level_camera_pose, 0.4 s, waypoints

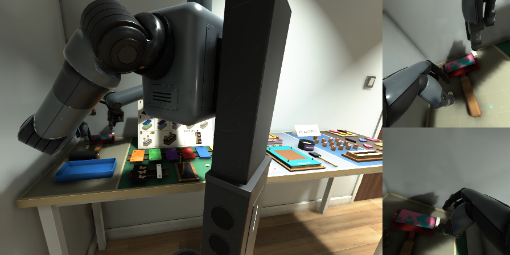R -425 292 939, -14 99 -3, 3 3 100, 22, tips 17 20 124, 26 74 125, 6 44 74, -13 40 67. L -513 341 824, 16 98 7, 48 -1 -88, 17, tips 17 -23 124, 26 -69 125, 6 -44 74, -13 -41 66. Base. Camera 389, 1 29 96, 100 -4 0
R394573485486599497503503600022t500500500i500500500m500500500r500500500 L372585456516598507548499412017t500500500i500500500m500500500r500500500 B500500500

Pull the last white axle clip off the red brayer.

R394573485484599497503503600022t500501500 L378580468519596522535514407004t500491500i500508500
